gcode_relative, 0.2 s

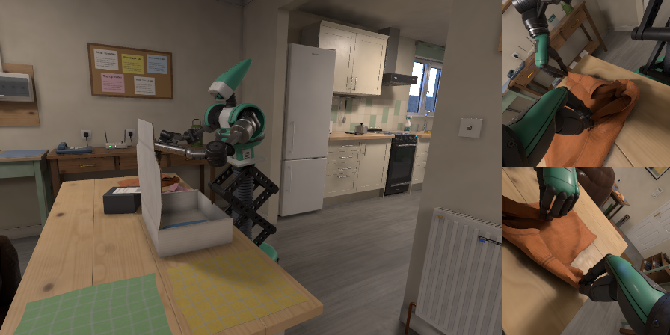R 472 -155 835, -1 0 -100, 91 42 -1, 0, tips 16 41 125, 22 53 126, 7 52 126, -13 47 122, -28 49 109. L 498 55 831, 0 1 -100, 26 97 1, 0, tips 16 -40 126, 21 -53 126, 7 -51 127, -13 -47 122, -28 -49 110. Base. Camera 721 1510 1205, -46 -86 -21, -88 46 3

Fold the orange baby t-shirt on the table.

T2 G91 G1 X0.1 Y0.8 Z6.5 A0.0 B0.0 C0.0 S0.3
